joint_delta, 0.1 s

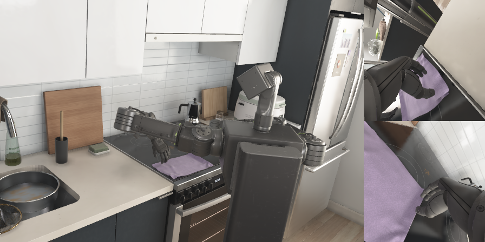R joints 87 -5 -104 69 58 -50 42, 566 168 967, 14 -11 -98, 71 71 2, 24, tips 13 21 105, 18 58 105, 3 58 106, -10 58 102, -23 60 92. L joints 112 77 -129 98 124 -71 -132, 429 369 972, 36 -7 -93, 67 71 21, 41, tips 13 -13 105, 17 -66 106, 3 -67 105, -11 -67 102, -23 -69 92. Torso joints 776. Camera -1170 345 1739, 94 -4 -33, 0 -99 11

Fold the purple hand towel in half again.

R495501498503491498511499t500500500i500500500m500499500l499499500 L483475497485526488502490t500494500i500505500m500505500r500505500l500506500
